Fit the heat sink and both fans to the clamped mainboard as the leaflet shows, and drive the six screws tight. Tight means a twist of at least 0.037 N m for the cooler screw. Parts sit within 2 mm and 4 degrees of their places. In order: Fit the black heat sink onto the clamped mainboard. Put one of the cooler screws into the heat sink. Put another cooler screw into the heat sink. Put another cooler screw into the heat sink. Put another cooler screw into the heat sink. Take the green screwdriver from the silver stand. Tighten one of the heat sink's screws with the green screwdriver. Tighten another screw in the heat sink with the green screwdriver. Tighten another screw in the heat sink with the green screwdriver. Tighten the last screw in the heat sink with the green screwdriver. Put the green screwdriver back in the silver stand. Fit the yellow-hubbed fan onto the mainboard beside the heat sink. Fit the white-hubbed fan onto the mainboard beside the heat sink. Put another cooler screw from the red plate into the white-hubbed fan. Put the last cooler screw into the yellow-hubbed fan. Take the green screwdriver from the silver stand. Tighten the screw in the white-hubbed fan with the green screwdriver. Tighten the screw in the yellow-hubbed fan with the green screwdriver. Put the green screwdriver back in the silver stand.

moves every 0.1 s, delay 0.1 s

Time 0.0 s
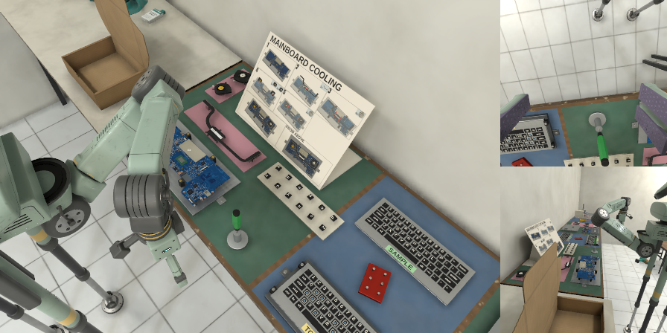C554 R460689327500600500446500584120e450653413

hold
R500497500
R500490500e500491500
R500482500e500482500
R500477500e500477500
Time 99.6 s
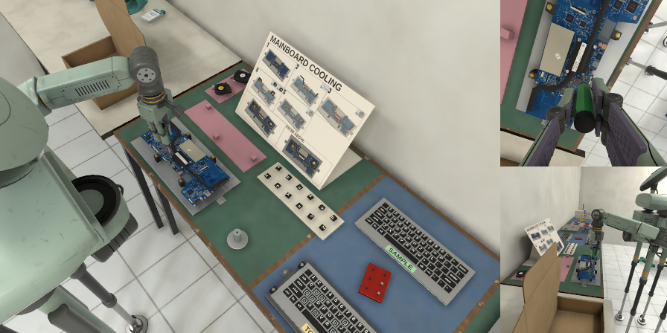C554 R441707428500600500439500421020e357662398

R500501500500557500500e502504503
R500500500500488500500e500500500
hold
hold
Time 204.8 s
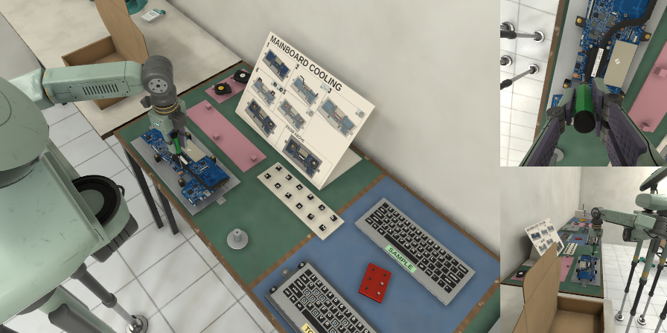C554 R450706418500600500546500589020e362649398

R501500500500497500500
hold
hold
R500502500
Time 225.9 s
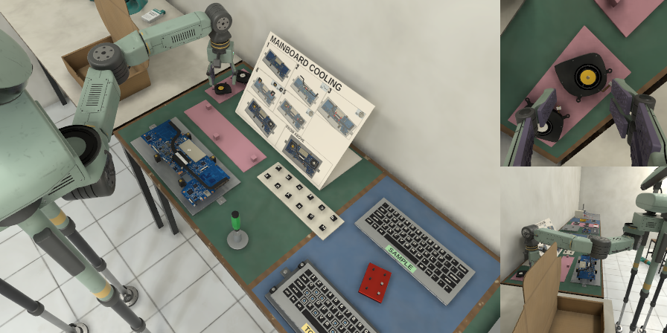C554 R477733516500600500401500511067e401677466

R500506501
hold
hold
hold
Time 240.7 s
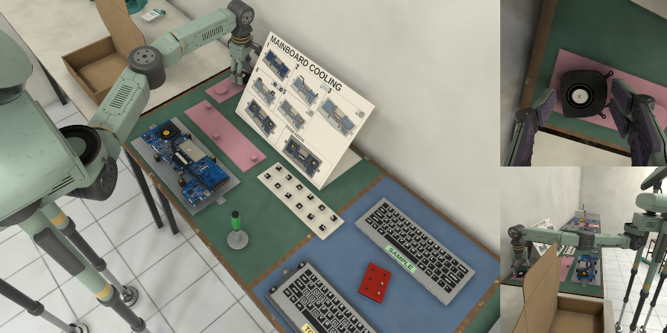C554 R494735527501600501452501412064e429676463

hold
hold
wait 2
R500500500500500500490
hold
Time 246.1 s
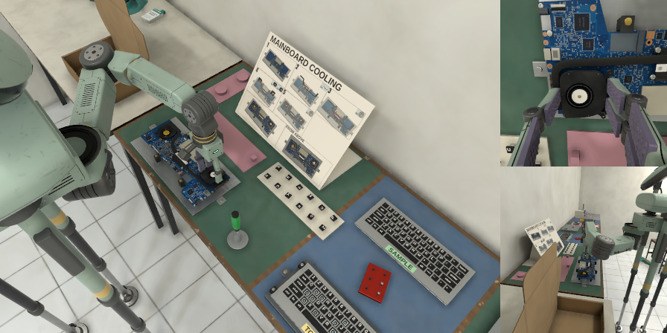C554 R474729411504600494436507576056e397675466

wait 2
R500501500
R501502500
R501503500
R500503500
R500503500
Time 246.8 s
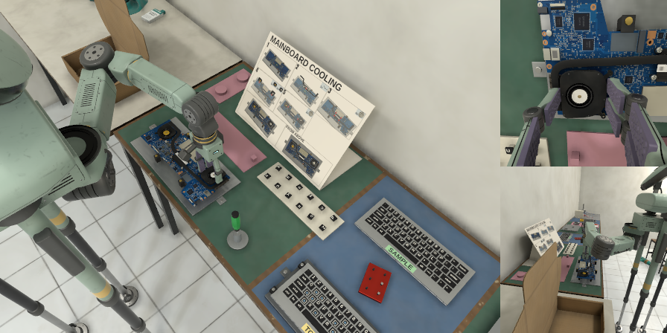C554 R474730411503600494436507576056e398675466

R500502500
hold
hold
R500500500500500500510
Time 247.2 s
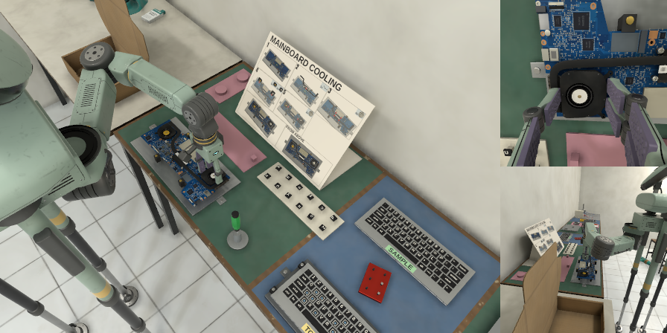C554 R474730411503600494436506576056e397675466

R500500500500500500505
hold
hold
R500499500
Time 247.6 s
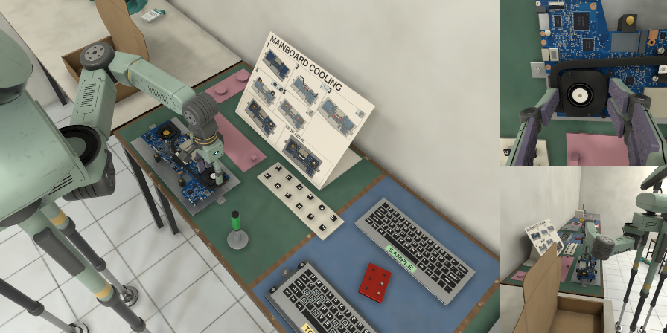C554 R474730411503600494436506576061e398675466

R500496500
R500491500
R500487500
R500488500
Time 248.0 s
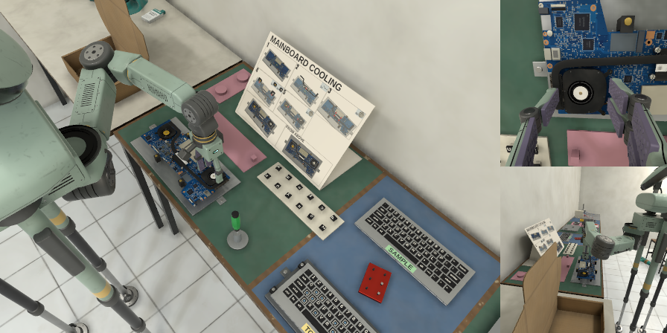C554 R474727411504600494436506576061e397674466

R500493500
hold
hold
R500485500
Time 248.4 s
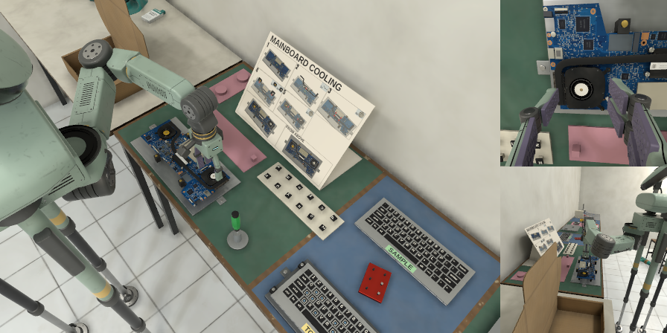C554 R474725411503600494436506576061e398673466

R500470500
R500461500
R500462500
R500462500
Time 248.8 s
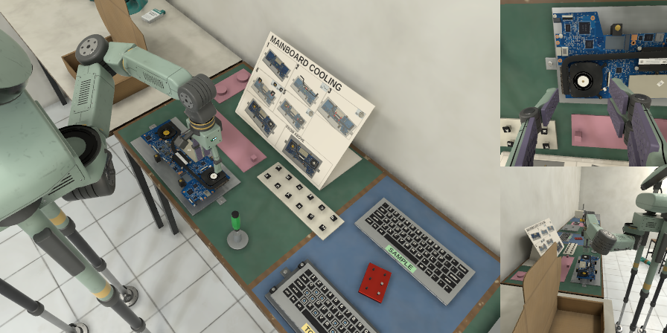C554 R474712411504600495436506576061e398667464

R500463500
R500463500
R500464500
R500477500
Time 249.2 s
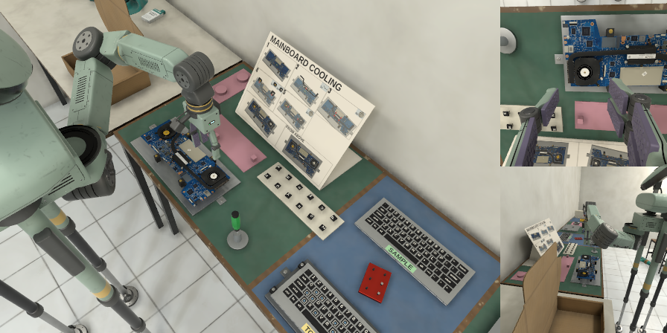C554 R474697411504600495436507576061e399660463

R500491500
hold
hold
B500498500
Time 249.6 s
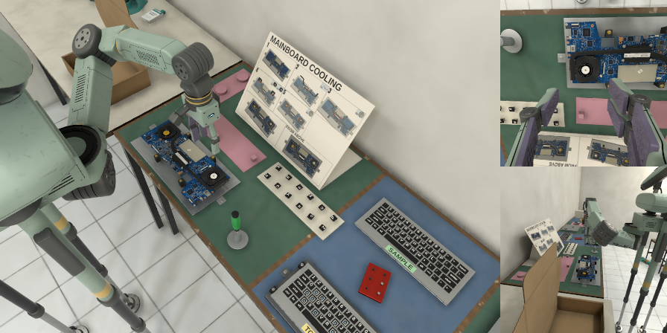C554 R474694411504600495436506576061e399659463

B498492500
B496483500
B494474500
B492467500
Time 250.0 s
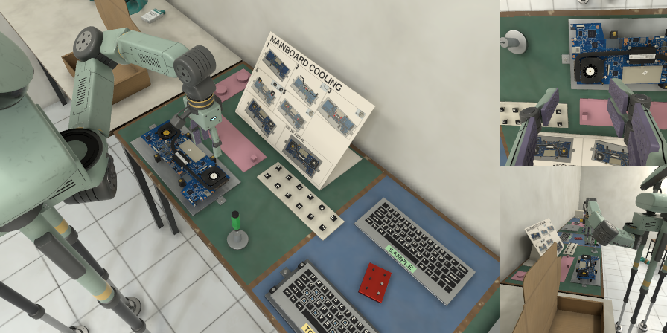C554 R477694406504600494436507576061e402659457

B491463500
B490462500
B490461500
B492465500
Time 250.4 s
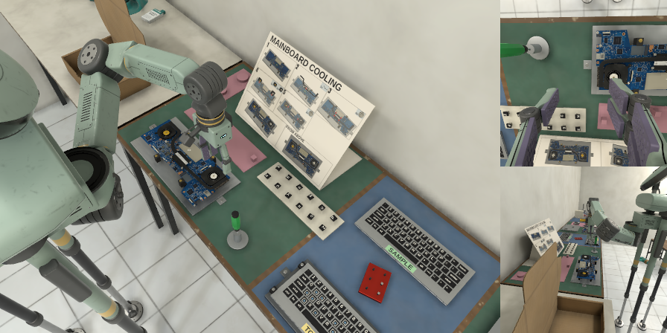C554 R484694391503600494436506576061e409659443

B493471500
B495478500
B497487500
hold
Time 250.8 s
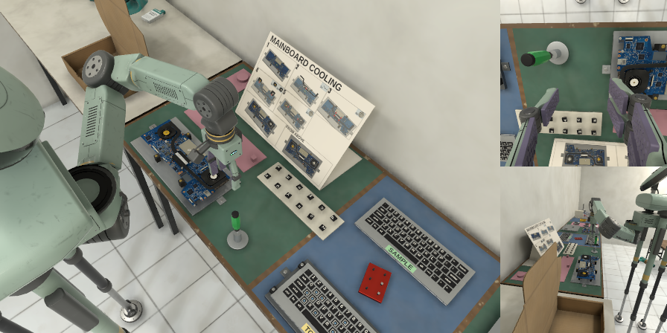C554 R489694382503600495436506576061e414659434

hold
hold
hold
hold
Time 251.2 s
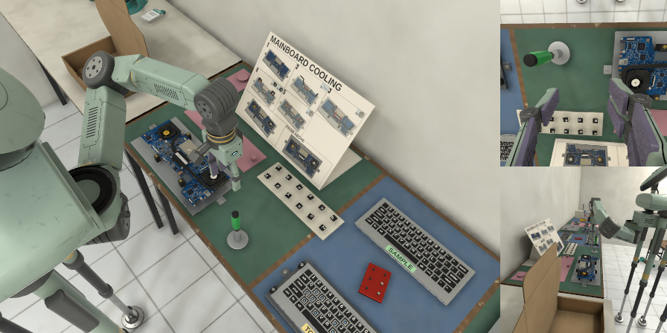C554 R488694383503600495436506576061e414659434

hold
R511503494500499500460
R523507488500497500460
R537511481501495500460
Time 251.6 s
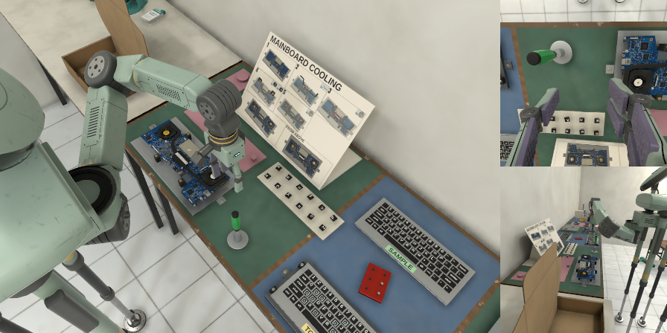C554 R493696380503600494434506575056e419657434

R546513476501494501460
R553514472501493500464
R557515470501493500500
R557515470501493500500e563497480
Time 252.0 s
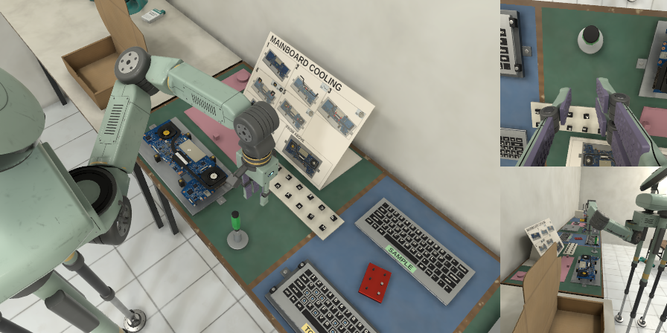C554 R513701370502600496428504569022e442652429

R558516470501492500500e566511479
R557516470500492499500
R557516470500493499500
R557515470501493499500
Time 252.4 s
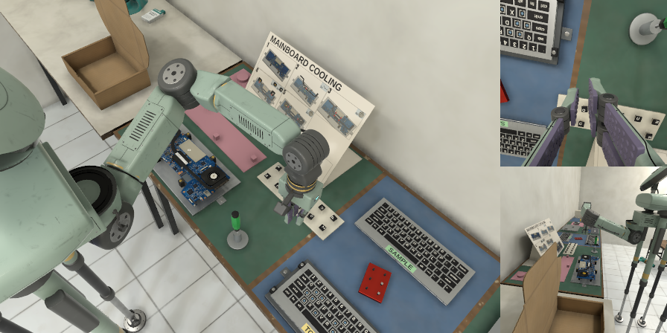C554 R536708358501600497421503561012e468655419

R558516469501492500500
R557517470501492500500
R557517471501493499500
R556517471501493499500
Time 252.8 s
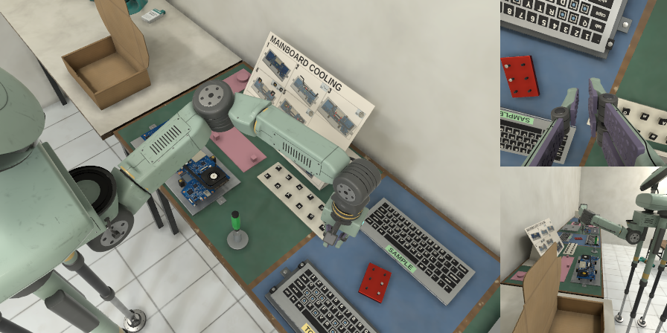C554 R560715346500600499415501552012e488659402

R555519471500493499500
R551522474500493500500
R545525477501493500500
R533525483501495499500
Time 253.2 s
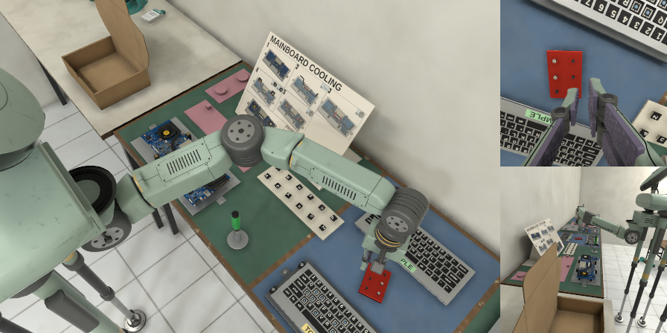C554 R581723336499600500410499543012e503666381

R523525487500496499500
R513521494500497499500
R506516498
R502508500
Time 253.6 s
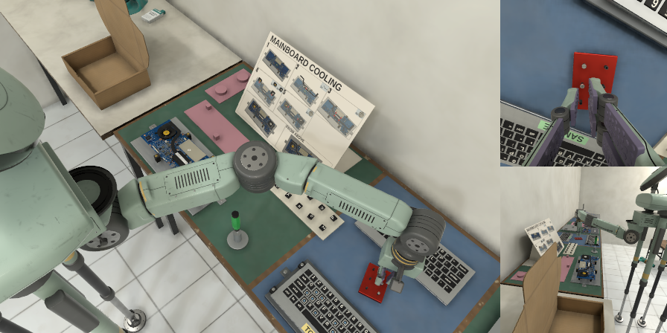C554 R587732332499600500408499540012e506672372

R500503500
hold
hold
hold
R500503501
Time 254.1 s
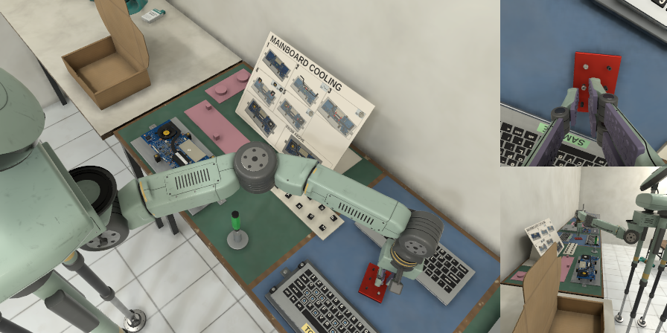C554 R587732332500600500408500540012e506672373

R500507501
R500508501
R500505500
hold
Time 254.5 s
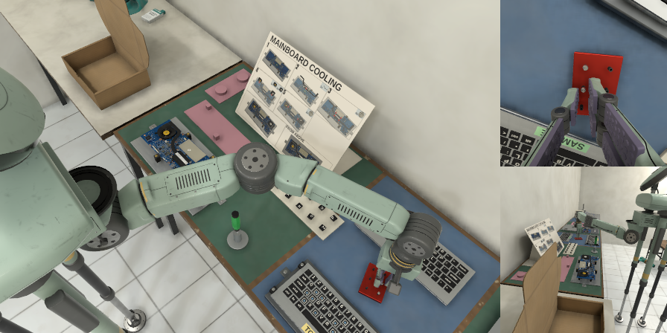C554 R587735333500600500408500540012e506673373

hold
hold
R500500500500500500494
hold
hold
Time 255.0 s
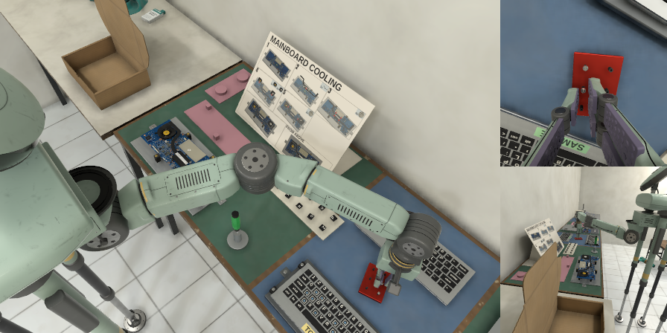C554 R587735333500600500408500540006e506673373

hold
hold
R500500500500500500497
hold
hold
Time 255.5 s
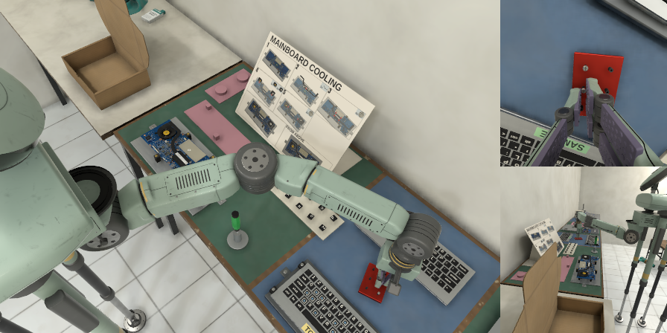C554 R587735333500600500408500540005e506673373

R500498500
R500496500
R500492500
R500489501
